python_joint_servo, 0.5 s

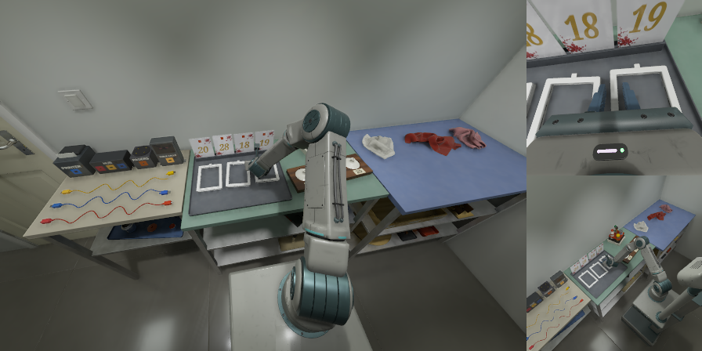R joints 20 54 36 111 34 -40 133, 701 58 38, 78 -3 -63, -4 -100 0, 30. Torso joints 553. Base. Camera 1 136 713, 66 -12 -74, -17 -98 0
arm.servo_j([0.349, 0.937, 0.623, 1.931, 0.597, -0.690, 2.316])
arm.gripper.move(0.030)
torso.move(0.553)
base.move(0.000, 0.000, 0.000)

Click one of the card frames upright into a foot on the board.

arm.servo_j([0.336, 0.966, 0.614, 1.922, 0.591, -0.717, 2.320])
